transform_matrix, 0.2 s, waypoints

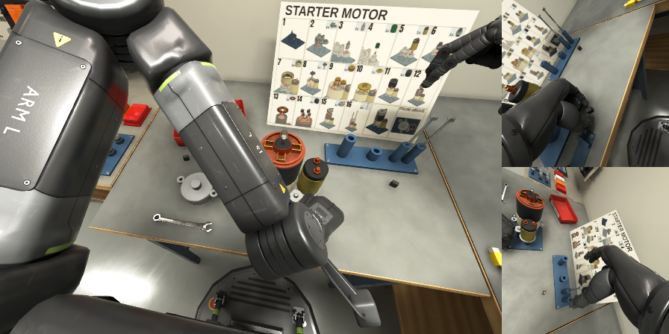R 461 -272 1063, 0 1 -100, 56 83 1, 92, tips 15 -7 124, 23 100 125, 6 100 125, -10 40 66, -22 39 60. L 267 -89 839, 0 0 -100, -78 63 0, 11, tips 15 -28 124, 15 -65 125, 6 -43 74, -10 -40 66, -21 -39 59. Base. Camera 138 11 1268, 53 12 -84, 17 -98 -3
right matrix: -0.826 0.563 0.000 0.461 0.563 0.826 0.006 -0.272 0.003 0.005 -1.000 1.063; gripper: 0.092; thumb: 0.015 -0.007 0.124; index: 0.023 0.100 0.125; middle: 0.006 0.100 0.125; ring: -0.010 0.040 0.066; little: -0.022 0.039 0.060
left matrix: -0.629 -0.777 0.001 0.267 -0.777 0.629 0.004 -0.089 -0.004 0.002 -1.000 0.839; gripper: 0.011; thumb: 0.015 -0.028 0.124; index: 0.015 -0.065 0.125; middle: 0.006 -0.043 0.074; ring: -0.010 -0.040 0.066; little: -0.021 -0.039 0.059
base: 0.000 0.000 0.000

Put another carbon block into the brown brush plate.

right thumb: 0.015 -0.007 0.125; index: 0.023 0.101 0.126
left matrix: -0.629 -0.778 0.000 0.267 -0.778 0.629 0.004 -0.088 -0.003 0.003 -1.000 0.839; gripper: 0.004; thumb: 0.015 -0.033 0.124; index: 0.015 -0.061 0.125; little: -0.022 -0.039 0.059
